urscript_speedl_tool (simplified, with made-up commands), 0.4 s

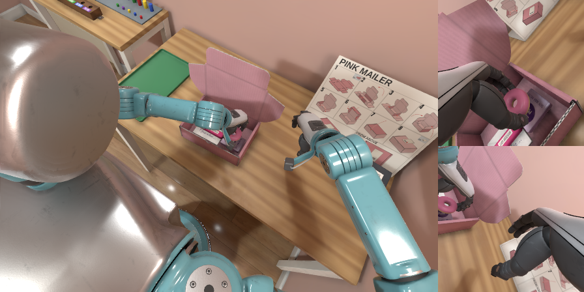R 233 534 296, 9 98 15, 0 -16 99, 71, tips 15 4 124, 21 89 125, 4 90 125. L 70 672 394, -1 100 1, -71 0 -70, 50, tips 15 -12 124, 21 -77 125, 4 -77 125. Base. Camera 1553, 2 89 45, 100 -2 0

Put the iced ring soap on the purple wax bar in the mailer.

right: speedl(in_tool([0.000, 0.000, 0.000, 0.00, 0.00, 0.00]), a=5)
right: rq_move(67)
right: set_thumb([0.000, 0.000, 0.000])
right: set_index([0.000, 0.000, 0.000])
right: set_middle([0.000, 0.000, 0.000])
left: speedl(in_tool([0.005, -0.001, 0.084, 0.00, 0.00, 0.00]), a=5)
left: rq_move(159)
left: set_thumb([-0.002, 0.025, 0.002])
left: set_index([0.001, -0.018, 0.003])
left: set_middle([0.000, -0.010, 0.002])
set_base([0.000, 0.000, 0.000])
